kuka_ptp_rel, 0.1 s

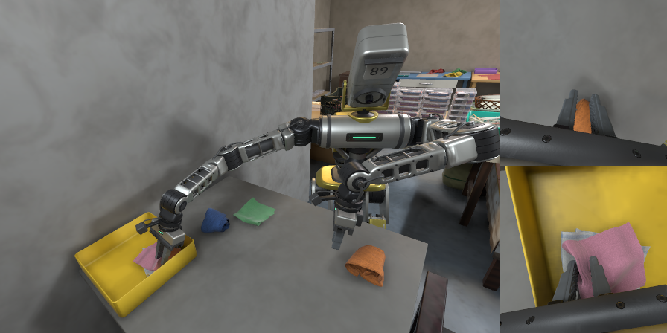R joints 63 64 -58 53 61 -71 12, 504 -640 42, 23 -32 -92, -42 -88 20, 20. L joints 105 -1 -106 80 106 -68 -18, 432 -104 112, 7 -14 -99, -99 10 -8, 20. Torso joints 331. Base. Camera 982 -187 637, -86 -23 -45, -22 97 -8

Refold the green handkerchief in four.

R: PTP_REL {A1 -0.01, A2 -0.07, A3 -0.03, A4 0.18, A5 -0.10, A6 -0.07, A7 0.25}
